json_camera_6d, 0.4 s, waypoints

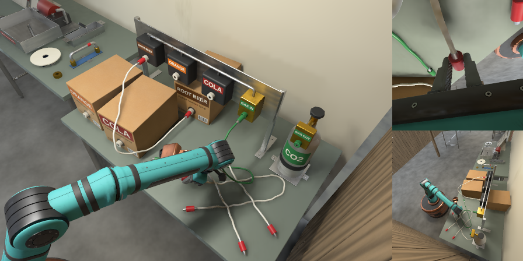R -38 187 1097, -53 47 70, -10 79 -61, 21. Base. Camera 1800, 1 -63 -78
{"arm": {"position": [-0.038, 0.187, 1.097], "rotation": [0.843, 0.394, 0.367, -0.103, 0.787, -0.608], "gripper": 0.021}, "base": [0.000, 0.000, 0.000]}

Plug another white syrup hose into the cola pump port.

{"arm": {"position": [-0.029, 0.135, 1.100], "rotation": [0.713, 0.686, 0.143, -0.563, 0.683, -0.466], "gripper": 0.000}, "base": [0.000, 0.000, 0.000]}
